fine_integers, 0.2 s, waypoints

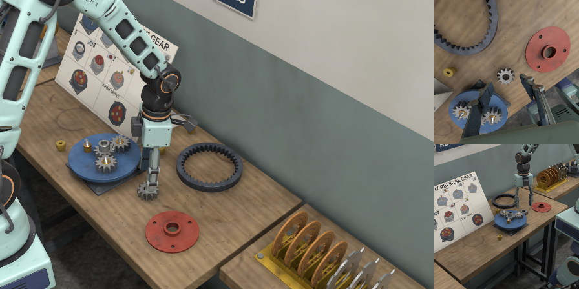R 407 99 69, -10 3 -99, -34 -94 0, 72. Base. Camera -28 -714 934, 48 61 -64, 82 -57 7
40661,9921,6893,-30736,5437,1626,7167,0,0,0

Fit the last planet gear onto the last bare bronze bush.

40625,9984,6714,-30743,5398,1514,7166,1,0,0
